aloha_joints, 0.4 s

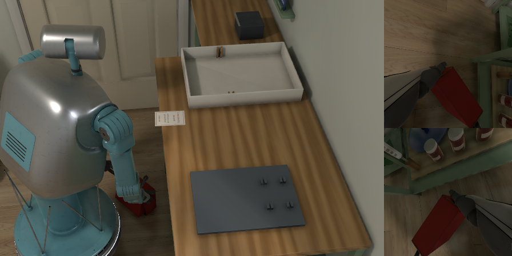R joints 23 9 -49 40 9 5 135, 372 -64 201, 32 87 -38, 27 -47 -84, 27, tips 56 104 75, 27 142 99, 5 150 106. L joints 24 7 -50 38 12 6 134, 372 54 203, 33 -87 -36, -28 -45 85, 28, tips 55 -104 74, 27 -145 95, 4 -149 108. Torso joints 20. Base. Camera -429 -1144 2049, 51 46 -73, 68 -73 1
[0.414, 0.127, -0.867, 0.667, 0.203, 0.111, 2.331, 0.29, 0.055, -0.104, 0.074, 0.027, -0.145, 0.095, 0.004, -0.149, 0.108, 0.404, 0.149, -0.851, 0.700, 0.162, 0.081, 2.356, 0.28, 0.056, 0.104, 0.075, 0.027, 0.142, 0.099, 0.005, 0.150, 0.106, 0.020, 0.000, 0.000, 0.000]

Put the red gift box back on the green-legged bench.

[0.464, 0.088, -0.927, 0.556, 0.214, 0.158, 2.372, 0.30, 0.055, -0.104, 0.075, 0.027, -0.145, 0.096, 0.004, -0.153, 0.102, 0.450, 0.105, -0.895, 0.582, 0.178, 0.134, 2.384, 0.30, 0.056, 0.104, 0.075, 0.027, 0.145, 0.095, 0.005, 0.155, 0.100, 0.020, 0.000, 0.000, 0.000]
